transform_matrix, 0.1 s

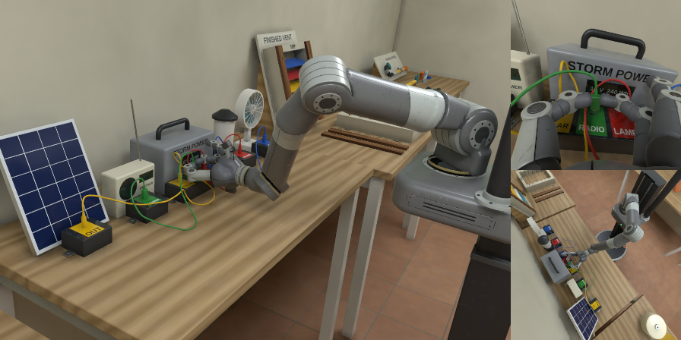R 768 135 89, 100 -1 -7, 0 -99 13, 10, tips 0 -18 157, 30 95 176, 0 15 160, -30 95 176. Base. Camera -93 1257 646, 46 -81 -37, -85 -52 9
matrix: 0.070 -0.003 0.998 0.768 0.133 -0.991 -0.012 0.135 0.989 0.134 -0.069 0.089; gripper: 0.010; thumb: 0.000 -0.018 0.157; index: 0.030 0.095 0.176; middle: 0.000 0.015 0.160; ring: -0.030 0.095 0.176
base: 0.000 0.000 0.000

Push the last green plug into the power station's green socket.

matrix: 0.065 -0.008 0.998 0.771 0.132 -0.991 -0.017 0.135 0.989 0.133 -0.064 0.079; gripper: 0.000; thumb: 0.000 0.006 0.142; index: 0.030 0.096 0.176; middle: 0.000 -0.023 0.131
